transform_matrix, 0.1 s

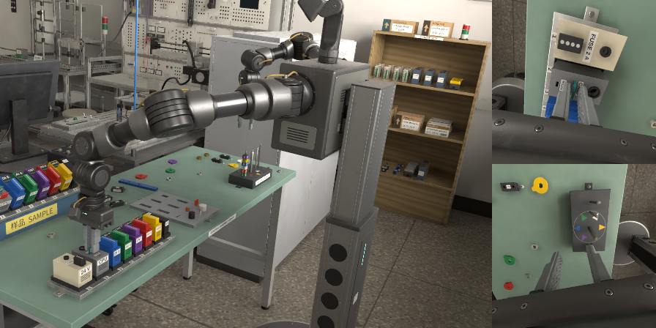R 504 -321 243, 0 0 -100, -97 -24 0, 39. L 395 666 92, 1 0 -100, 100 5 1, 13. Base. Camera -518 1531 761, 45 -84 -31, -86 -50 9
right matrix: 0.237 -0.971 -0.003 0.504 -0.971 -0.237 -0.002 -0.321 0.001 0.003 -1.000 0.243; gripper: 0.039
left matrix: -0.052 0.999 0.005 0.395 0.999 0.052 -0.004 0.666 -0.004 0.005 -1.000 0.092; gripper: 0.013
base: 0.000 0.000 0.000

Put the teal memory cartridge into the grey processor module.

left matrix: -0.053 0.999 0.006 0.395 0.999 0.053 -0.003 0.665 -0.004 0.006 -1.000 0.098; gripper: 0.014
base: 0.000 0.000 0.001
